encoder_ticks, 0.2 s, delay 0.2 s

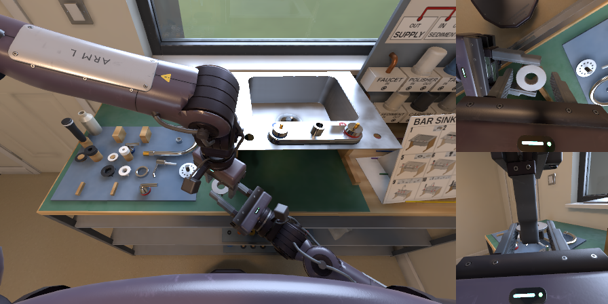R joints -15 45 -45 124 8 19 18, 361 18 185, 58 79 19, 80 -59 0, 48. L joints 115 17 -108 118 -70 16 -26, 360 19 194, 0 0 -100, 60 80 0, 63. Torso joints 762. Base. Head 0 53. Camera 128 -1 645, 60 0 -80, 0 -100 0
1872,2557,1534,3460,2142,2267,2256,48,3362,2245,825,3396,1252,2236,1750,63,762,0,0,2048,2048,2651

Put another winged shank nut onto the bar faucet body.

1872,2557,1533,3460,2141,2267,2255,38,3383,2248,837,3398,1245,2261,1751,63,762,0,0,2048,2049,2650
